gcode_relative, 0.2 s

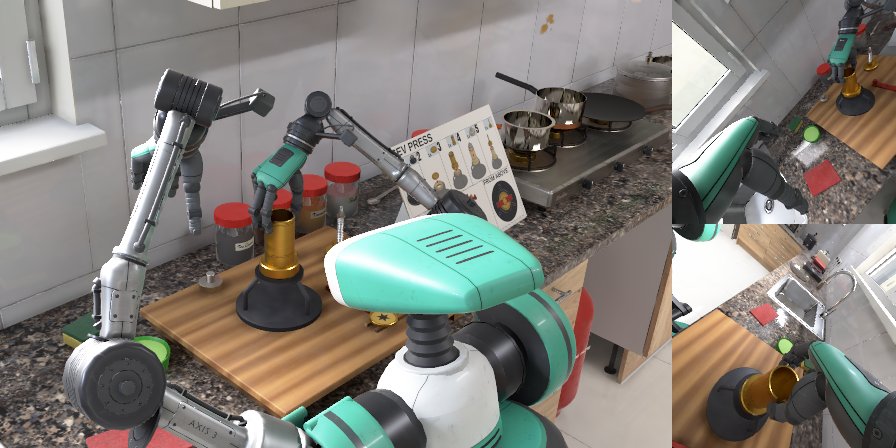R 572 -157 240, 0 1 -100, 1 100 0, 54, tips 15 12 125, 24 80 125, 6 80 125, -10 40 64, -21 39 56. L 402 182 444, 0 -1 -100, -96 29 -1, 96, tips 15 12 123, 21 -106 124, 4 -106 125, -13 -107 122, -28 -104 102. Base. Camera -456 780 972, 61 -64 -47, -71 -70 4

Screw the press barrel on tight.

T1 G91 G1 X-0.3 Y-0.3 Z-0.3 A-0.1 B0.0 C0.7 S37.4
